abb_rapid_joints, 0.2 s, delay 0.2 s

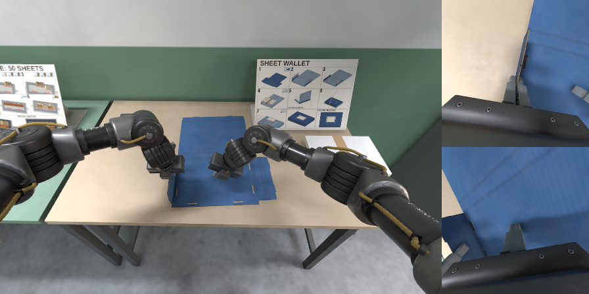R joints 58 9 -74 68 -56 -29 -41, 594 15 837, 26 36 -90, -13 -91 -40, 0. L joints 70 24 -90 88 -73 -37 -29, 582 177 867, 34 4 -94, 4 -100 -3, 3. Torso joints 815. Base. Head 0 48. Camera 126 -1 1509, 67 0 -74, 0 -100 0
T_ROB_R: MoveAbsJ [58.0,8.5,-73.7,67.9,-56.4,-29.4,-41.5], vmax, fine, tool0;
T_ROB_R: g_MoveTo 0.0;
T_ROB_L: MoveAbsJ [70.0,23.8,-89.6,88.1,-73.2,-36.6,-29.0], vmax, fine, tool0;
T_ROB_L: g_MoveTo 2.7;
Set_torso [814.6];
Set_base [0.0,0.0,0.0];
Set_head [0.0,48.1];

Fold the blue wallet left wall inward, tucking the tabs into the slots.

T_ROB_R: MoveAbsJ [57.7,8.1,-74.1,66.5,-55.7,-28.8,-42.4], vmax, fine, tool0;
T_ROB_R: g_MoveTo 0.3;
T_ROB_L: MoveAbsJ [70.0,23.3,-90.2,87.1,-73.5,-37.1,-29.3], vmax, fine, tool0;
T_ROB_L: g_MoveTo 0.1;
Set_base [-0.2,0.0,0.0];
